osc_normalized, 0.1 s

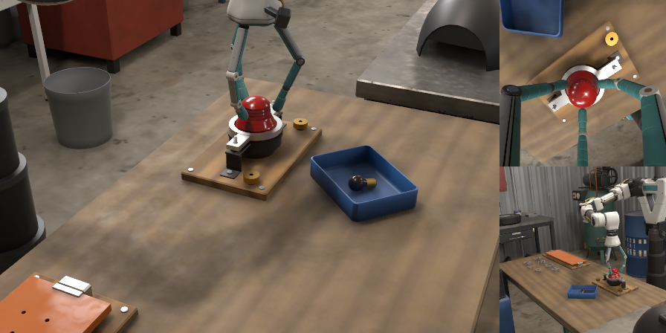R 497 114 97, 0 0 -100, -93 -37 0, 56, tips 0 -34 199, 30 17 199, -30 17 199. Camera 892 -820 577, -34 79 -51, 92 39 -1

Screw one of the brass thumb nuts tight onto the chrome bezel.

[0.003, 0.003, 0.048, 0.001, 0.001, 0.025, 0.36, 0.000, 0.000, 0.000, 0.000, 0.000, 0.000, 0.000, 0.000, 0.000]
